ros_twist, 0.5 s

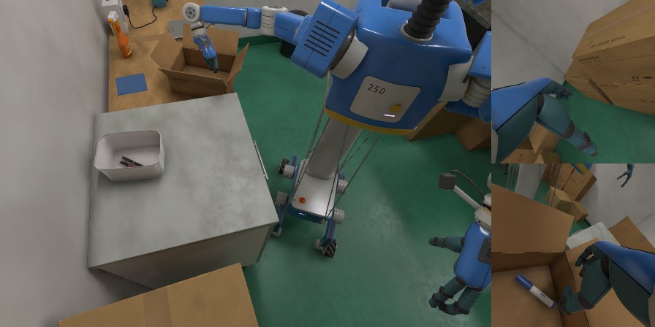R -81 -652 950, 0 0 -100, 69 72 0, 30, tips 16 16 107, 16 78 108, 6 44 74. L 603 100 1208, 0 0 -100, -100 0 0, 96, tips 15 12 123, 21 -106 124, 4 -106 125. Base. Camera 795 -248 1731, -50 -12 -86, -30 95 4

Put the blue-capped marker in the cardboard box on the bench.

right_twist: {linear: {x: 0.059, y: 0.009, z: 0.188}, angular: {x: 0.00, y: 0.00, z: 0.00}}
right_gripper: {position: 0.030}
right_thumb: {thumb_x: 0.000, thumb_y: 0.000, thumb_z: 0.000}
right_index: {index_x: 0.000, index_y: 0.000, index_z: 0.000}
right_middle: {middle_x: 0.000, middle_y: 0.000, middle_z: 0.000}
left_twist: {linear: {x: 0.000, y: 0.000, z: 0.000}, angular: {x: 0.00, y: 0.00, z: 0.00}}
left_gripper: {position: 0.096}
left_thumb: {thumb_x: 0.000, thumb_y: 0.000, thumb_z: 0.000}
left_index: {index_x: 0.000, index_y: 0.000, index_z: 0.000}
left_middle: {middle_x: 0.000, middle_y: 0.000, middle_z: 0.000}
cmd_vel: {linear: {x: 0.000, y: 0.000}, angular: {z: 0.000}}
